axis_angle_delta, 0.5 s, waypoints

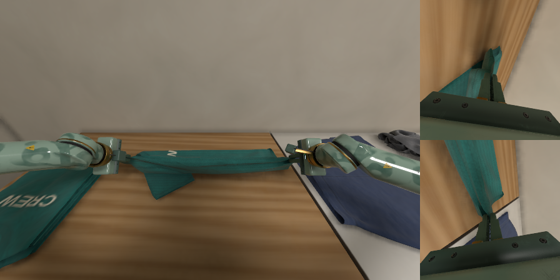R 614 -314 112, 71 1 -71, 71 -1 71, 4. L 614 316 114, 70 -1 -71, 71 1 70, 4. Base. Head 0 34. Camera 206 0 476, 83 0 -56, 0 -100 0

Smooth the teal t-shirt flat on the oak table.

right position: -3.1 0.0 -2.9; rotation: 0.00 1.00 0.04 0.8; gripper: 0.5
left position: -3.1 0.1 -2.9; rotation: -0.05 1.00 -0.02 0.5; gripper: 0.0
